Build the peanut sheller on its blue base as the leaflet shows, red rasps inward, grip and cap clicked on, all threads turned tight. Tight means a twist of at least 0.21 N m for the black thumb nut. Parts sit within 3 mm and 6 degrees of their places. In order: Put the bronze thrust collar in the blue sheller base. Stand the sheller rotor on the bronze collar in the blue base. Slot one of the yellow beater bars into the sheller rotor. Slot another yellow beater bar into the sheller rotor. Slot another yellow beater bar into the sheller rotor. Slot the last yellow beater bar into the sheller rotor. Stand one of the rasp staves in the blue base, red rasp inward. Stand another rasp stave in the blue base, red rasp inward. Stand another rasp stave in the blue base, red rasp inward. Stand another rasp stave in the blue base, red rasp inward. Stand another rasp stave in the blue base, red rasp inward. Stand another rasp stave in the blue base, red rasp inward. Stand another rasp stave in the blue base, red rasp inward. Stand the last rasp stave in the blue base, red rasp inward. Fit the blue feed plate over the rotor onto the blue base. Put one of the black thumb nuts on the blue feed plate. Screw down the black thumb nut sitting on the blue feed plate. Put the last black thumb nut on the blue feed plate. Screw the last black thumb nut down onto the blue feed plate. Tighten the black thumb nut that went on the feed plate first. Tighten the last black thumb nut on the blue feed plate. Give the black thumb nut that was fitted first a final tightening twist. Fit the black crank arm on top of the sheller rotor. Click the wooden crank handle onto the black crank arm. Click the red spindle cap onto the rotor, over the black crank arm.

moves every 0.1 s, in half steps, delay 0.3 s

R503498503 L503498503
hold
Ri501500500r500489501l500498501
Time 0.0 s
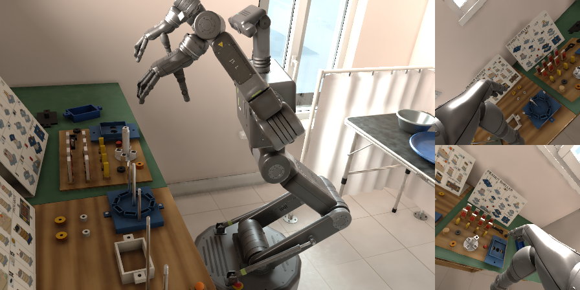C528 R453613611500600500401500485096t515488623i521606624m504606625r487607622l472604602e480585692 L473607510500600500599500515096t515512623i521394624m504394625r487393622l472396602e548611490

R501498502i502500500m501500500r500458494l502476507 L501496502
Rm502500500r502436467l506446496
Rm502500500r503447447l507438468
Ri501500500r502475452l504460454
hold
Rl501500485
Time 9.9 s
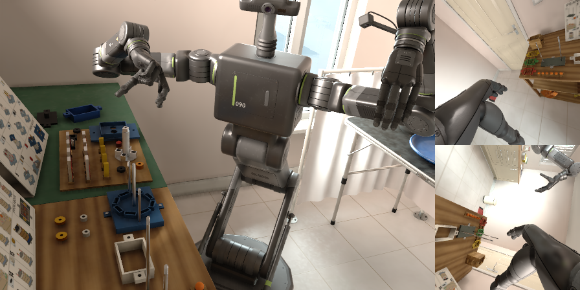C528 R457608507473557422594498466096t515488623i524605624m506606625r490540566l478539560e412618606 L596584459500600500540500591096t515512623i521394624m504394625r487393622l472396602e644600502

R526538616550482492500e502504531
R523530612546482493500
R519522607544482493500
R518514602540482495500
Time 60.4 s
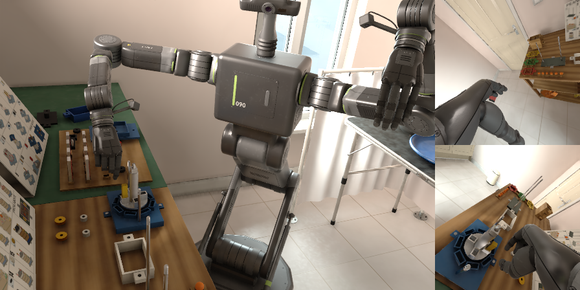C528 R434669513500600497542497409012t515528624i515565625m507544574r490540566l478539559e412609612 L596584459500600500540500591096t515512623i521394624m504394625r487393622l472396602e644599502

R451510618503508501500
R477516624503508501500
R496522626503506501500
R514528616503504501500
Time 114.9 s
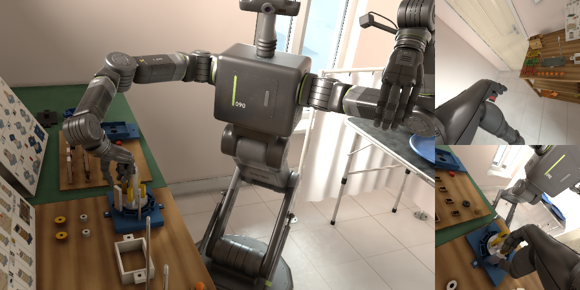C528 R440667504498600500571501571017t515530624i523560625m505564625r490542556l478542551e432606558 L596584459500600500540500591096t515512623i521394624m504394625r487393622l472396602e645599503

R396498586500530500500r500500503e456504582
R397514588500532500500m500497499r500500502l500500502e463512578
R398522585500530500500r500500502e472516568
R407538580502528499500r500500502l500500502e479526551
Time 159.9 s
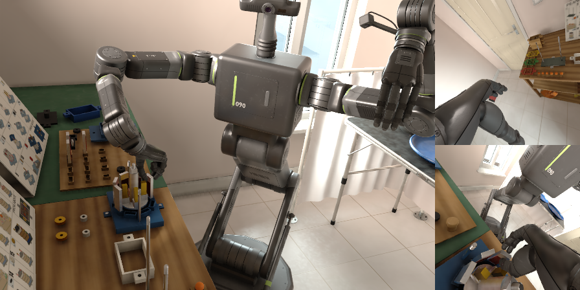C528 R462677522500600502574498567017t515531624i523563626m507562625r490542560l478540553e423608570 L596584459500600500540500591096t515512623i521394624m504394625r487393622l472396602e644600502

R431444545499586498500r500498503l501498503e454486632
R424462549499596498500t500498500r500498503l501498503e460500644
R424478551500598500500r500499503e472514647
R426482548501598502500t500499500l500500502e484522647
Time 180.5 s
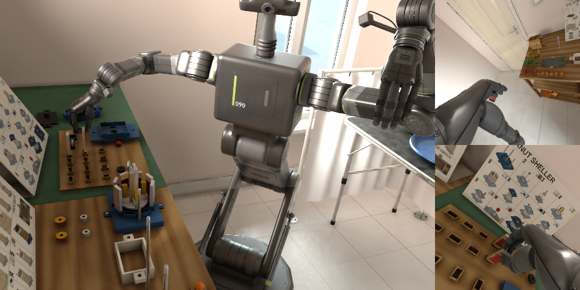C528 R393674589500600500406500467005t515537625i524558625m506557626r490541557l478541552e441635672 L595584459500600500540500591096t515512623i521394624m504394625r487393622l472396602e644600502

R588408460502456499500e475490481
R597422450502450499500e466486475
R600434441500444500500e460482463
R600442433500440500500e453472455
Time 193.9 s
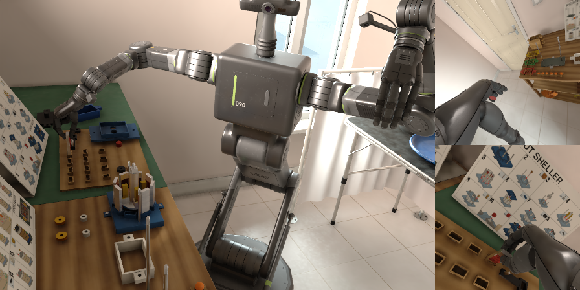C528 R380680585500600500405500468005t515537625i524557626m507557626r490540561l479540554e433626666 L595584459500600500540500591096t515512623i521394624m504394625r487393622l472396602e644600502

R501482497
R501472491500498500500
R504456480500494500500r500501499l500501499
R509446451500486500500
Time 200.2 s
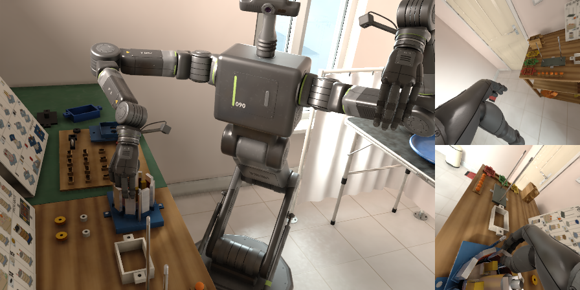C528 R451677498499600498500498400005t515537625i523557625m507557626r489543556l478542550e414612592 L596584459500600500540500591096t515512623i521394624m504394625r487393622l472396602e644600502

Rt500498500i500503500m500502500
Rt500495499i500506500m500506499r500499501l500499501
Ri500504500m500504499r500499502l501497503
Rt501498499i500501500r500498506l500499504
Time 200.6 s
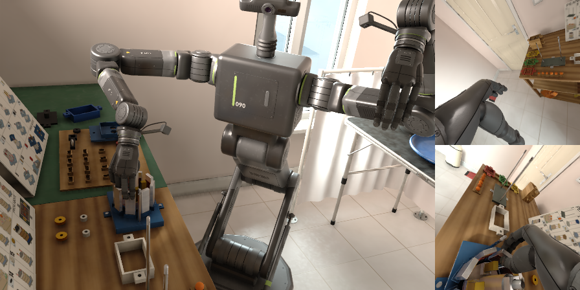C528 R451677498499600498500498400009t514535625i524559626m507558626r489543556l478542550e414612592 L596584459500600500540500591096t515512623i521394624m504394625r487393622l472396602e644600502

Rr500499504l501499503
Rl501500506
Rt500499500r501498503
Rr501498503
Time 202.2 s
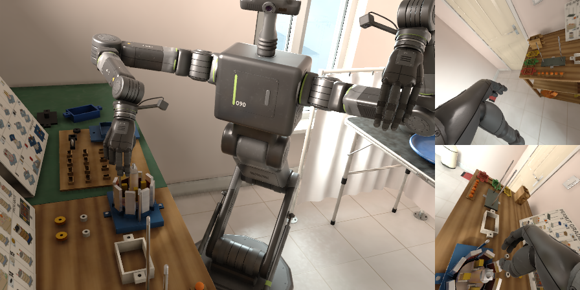C528 R446659502499600498495498400017t515531625i524562625m507563625r490540566l479539559e413605599 L596585459500600500540500591096t515512623i521394624m504394625r487393622l472396602e645599502

R414510601508534497500
R417512604508534497500
R423514608508534497500
R428516611508534497500
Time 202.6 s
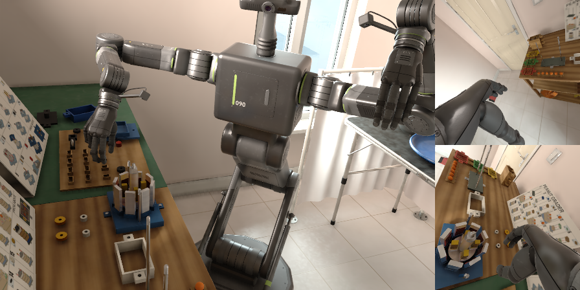C528 R428659521501600503473503404050t515515625i524579626m506579626r490540566l479539559e412609619 L595584459500600500540500591096t515512623i521394624m504394625r487393622l472396602e645599502

R435518613508534497500e537536591
R440522617508534497500e543542591
R446524620507534496500e549542589
R452522620507534496500e553536583
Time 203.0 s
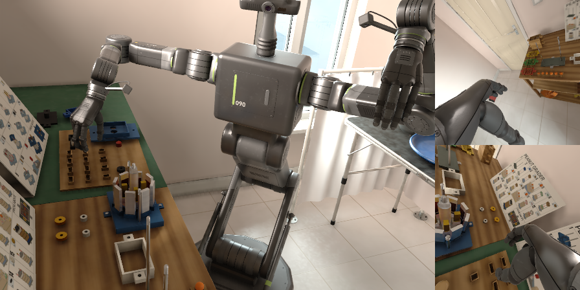C528 R412661543504600507451508413056t515511625i524582626m507582626r490540566l479539559e417615640 L595584459500600500540500591096t515512623i521394624m504394625r487393622l472396602e645599502

R458524624506534494500e560538579
R464526624506532494500e562532572
R471528626506532494500e567528568
R475532627507532496500e572528564
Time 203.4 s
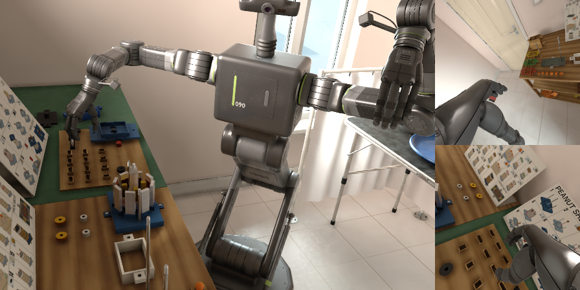C528 R401666567509599509432513428056t515511625i524582626m507582626r490540566l479539559e427623658 L595584459500600500540500591096t515512623i521394624m504394625r487393622l472396602e644599502

R481532625504532494500e574524557
R485536625504532494500e577520554
R490540621504530494500e575516546
R494542608504526494500e568514538
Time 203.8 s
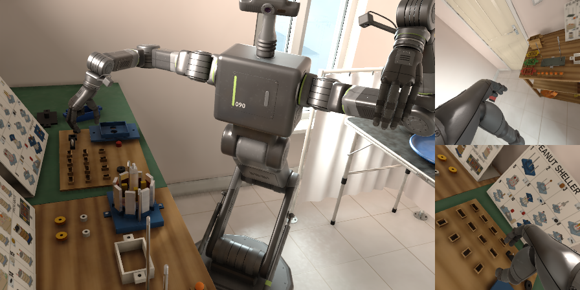C528 R395672593516598510418518446056t515511625i524582626m507582626r490540566l479539559e441630673 L596584459500600500540500591096t515512623i521394624m504394625r487393622l472396602e644600502

R498544577503518497500
R500540544501510497500
R499526517
R499514504502502499500
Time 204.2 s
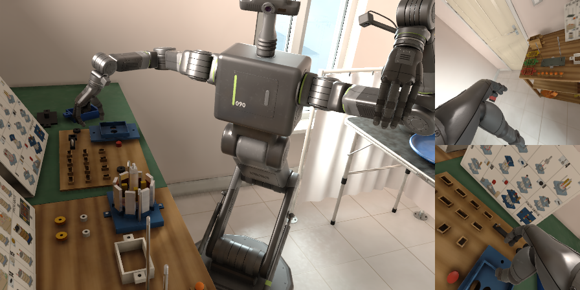C528 R393680618522597508409523464056t515511625i524582626m507582626r490540566l479539559e456633682 L596584460500600500540500591096t515512623i521394624m504394625r487393622l472396602e644599502

R499506496
R501504496
hold
hold
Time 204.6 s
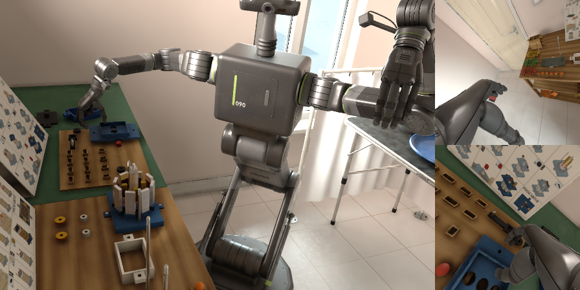C528 R393686624523597507408524469056t515511625i524582626m507582626r490540566l479539559e460634684 L596584459500600500540500591096t515512623i521394624m504394625r487393622l472396602e644599502

R499498498
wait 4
R501500496
hold
hold
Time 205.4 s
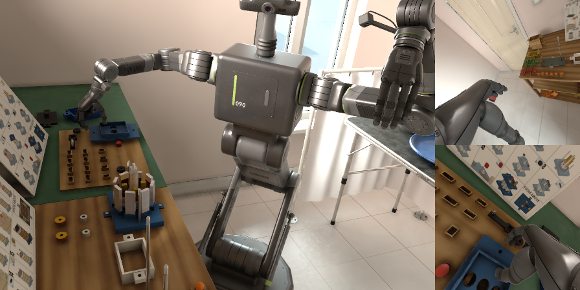C528 R393687624523597508408524469056t515511625i524582626m507582626r490540566l479539559e460634684 L596584459500600500540500591096t515512623i521394624m504394625r487393622l472396602e644599502

R499498496
hold
R499498498
R500508500
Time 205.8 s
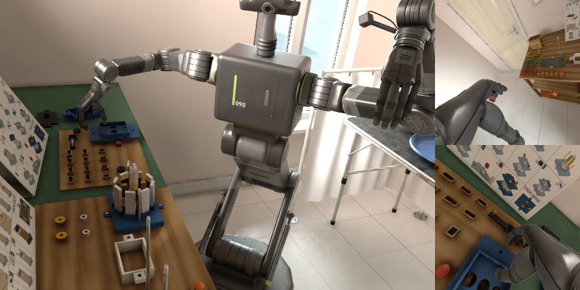C528 R393687624523597508408524469056t515511625i524582626m507582626r490540566l479539559e459634684 L596584459500600500540500591096t515512623i521394624m504394625r487393622l472396602e644599502

R500528500
R499540498
R499536498e503516497
R499522498501498502500e504512499
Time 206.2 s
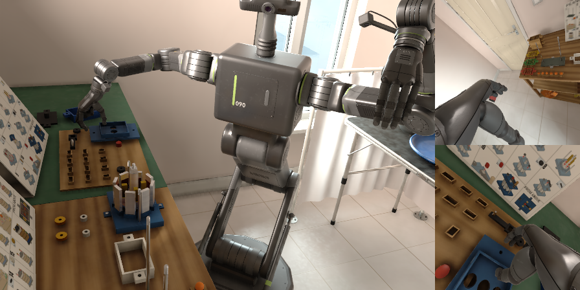C528 R393688624523597508408524469056t515511625i524582626m507582626r490540566l479539559e459634684 L596584459500600500540500591096t515512623i521394624m504394625r487393622l472396602e644599502

hold
hold
R499498498
Rt500506500i500495500m500495500
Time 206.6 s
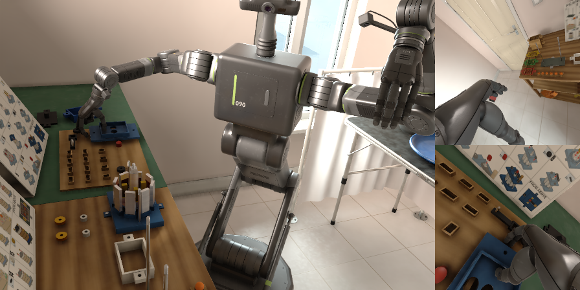C528 R393695624523597508408524468056t515511625i524582626m507582626r490540566l479539559e460636683 L595584459500600500540500591096t515512623i521394624m504394625r487393622l472396602e644599502

hold
Ri500495500m500495500
Rt500504500i500495500m500494500
Rt500504500i500495500m500495500
Rt500499500i500494500m500494500
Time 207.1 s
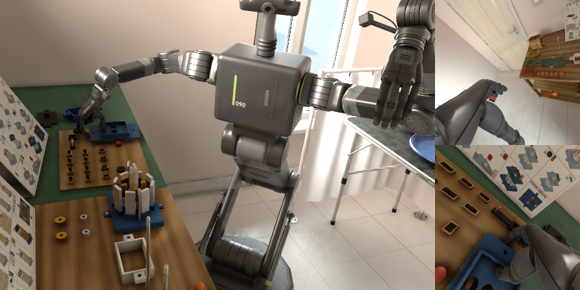C528 R393695624522597508408524468049t515515625i524578626m507579626r490540566l479539559e460636683 L596584459500600500540500591096t515512623i521394624m504394625r487393622l472396602e644599502

Rt500510498i499495499m500495498l500500499
Rt502522495i499490498m499490497r500500497l500500497
Rt503534491i498486497m499487495l501500497
Rt503532491i499486497
Rt503533490i499484496m499484495r500500497l501501498
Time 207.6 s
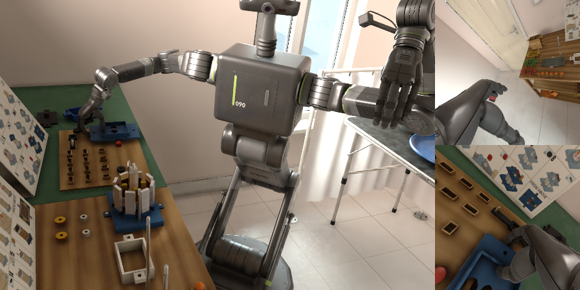C528 R393695624522597508408524468043t515516625i524574626m507574626r490540566l479539559e460636683 L595584459500600500540500591096t515512623i521394624m504394625r487393622l472396602e644599502

Ri499483496l501501498
Rr500500497l500500498
Rr500500497l500500498
hold
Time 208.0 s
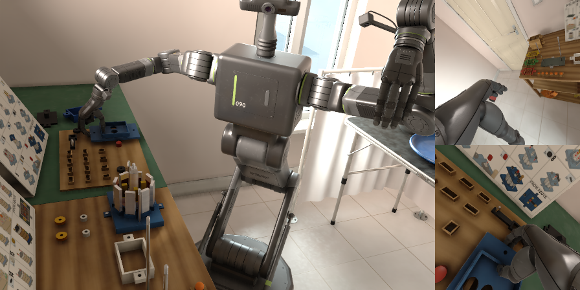C528 R393695624522597508408524468040t515519624i524574625m506574625r491540562l479539556e460636683 L596584459500600500540500591096t515512623i521394624m504394625r487393622l472396602e644599502

R499496496r499501497l500501498
R501474496
R503446490499498498500
R516422467499490498500m500484495r500501499l500501499e484482495
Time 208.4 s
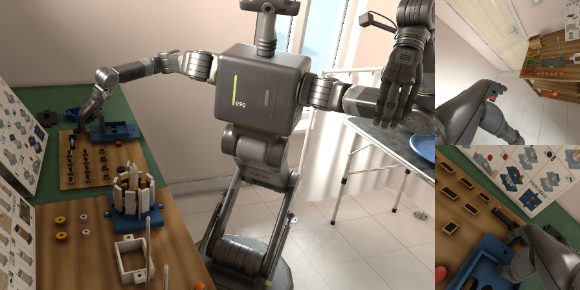C528 R393695624522597508408523468040t515519624i524573625m506573625r491540559l479540554e460636683 L596584459500600500540500591096t515512623i521394624m504394625r487393622l472396602e644599502

R529412437501480497500e469480489
R544416411501470497500e456482481
R550428399503464497500t502532490r500501499l500500499e442482471
R554440391503462497500
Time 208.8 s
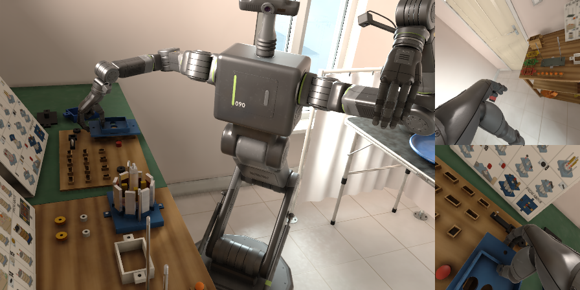C528 R394687621522597508409523466040t515519624i524574625m506574625r490541557l478541552e459634684 L595584460500600500540500591096t515512623i521394624m504394625r487393622l472396602e644599502

R555444387501460497500
R558452385501460497500e422478444
R559456387501460497500e417474431
R558458385501460497500e416466421
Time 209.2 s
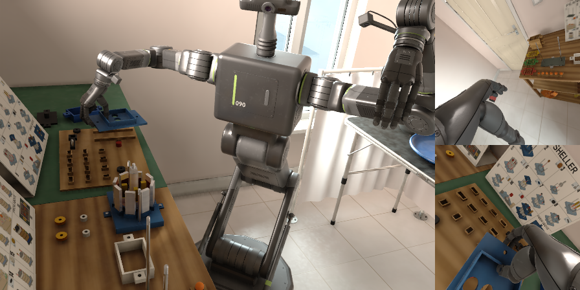C528 R403672602519597513419523446040t515519624i524574625m507574625r490542556l478542551e449631679 L595584459500600500540500591096t515512623i521394624m504394625r487393622l472396602e644599502

R560462385503460495500e416462408
R558460383501460497500e423458397
R560466385503458497500
R560466383501458497500
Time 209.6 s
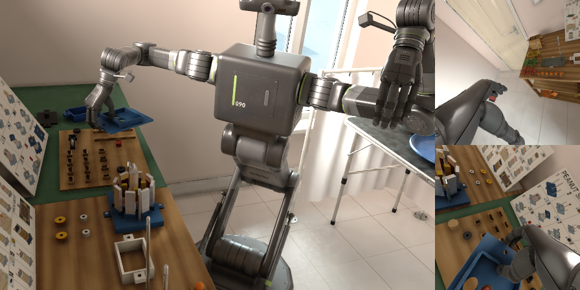C528 R415664580514597519438524425040t515519624i524573625m507574625r490542556l478541551e433625666 L595585459500600500540500592096t515512623i521394624m504394625r487393622l472396602e644600502

R560468385501460497500
R560470385502460499500
R562472384502458499500
R562476384502458499500e487454367
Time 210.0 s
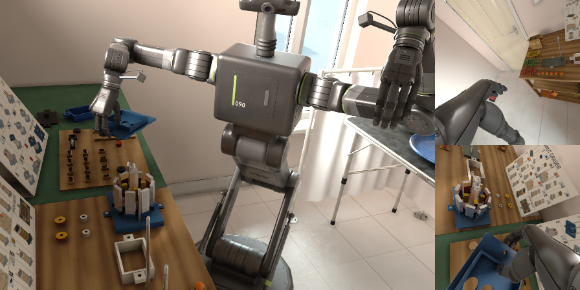C528 R427657556509597523463525411040t515519624i524574625m507574625r490542556l478541551e418616644 L595584459500600500540500591096t515512623i521394624m504394625r487393622l472396602e644599502

R562478384502458499500e499456365
R562478384502458499500e510462366
R562482384502458499500e519474369
R561488387502460499500e530478371
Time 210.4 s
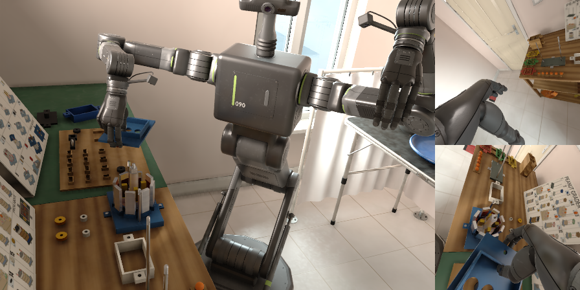C528 R439653533502597525490525404040t515519624i524573625m507574625r490542556l478541551e412607617 L595584459500600500540500591096t515512623i521394624m504394625r487393622l472396602e644599502

R557496394502462499500
R545508415500468500500
R532518439500476500500
R515528470501488502500
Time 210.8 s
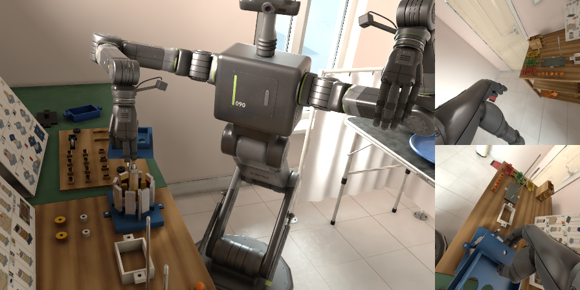C528 R451650509495597525519526405040t515519624i524573625m507574625r490542556l478541551e416601590 L595584459500600500540500591096t515512623i521394624m504394625r487393622l472396602e644599502

R504532492
R497524505
R497512505
R499502503
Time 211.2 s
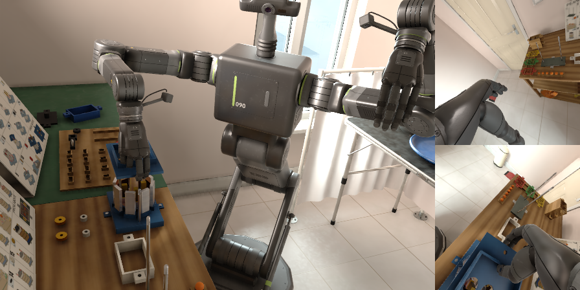C528 R458654494491597524535526410040t515519624i524574625m507574625r490542556l478541551e421603575 L596585458500600500540500591096t515512623i521394624m504394625r487393622l472396602e644600502

hold
hold
R499496503504500501500
hold
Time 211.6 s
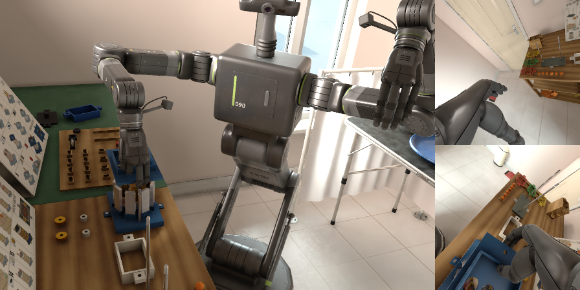C528 R458659494490597524535525410040t515519624i524573625m507574625r490542556l478541551e421605576 L596584459500600500540500591096t515512623i521394624m504394625r487393622l472396602e644600502

Rt504532490i498483496r499501500
hold
hold
hold
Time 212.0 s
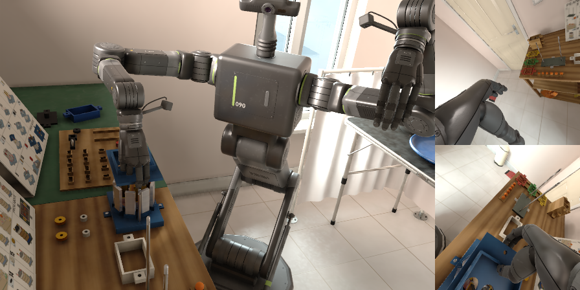C528 R458659494491597524535526410040t515519624i524573625m507574625r490542556l478541551e421605575 L596584459500600500540500591096t515512623i521394624m504394625r487393622l472396602e644600502

hold
R500494506
hold
hold
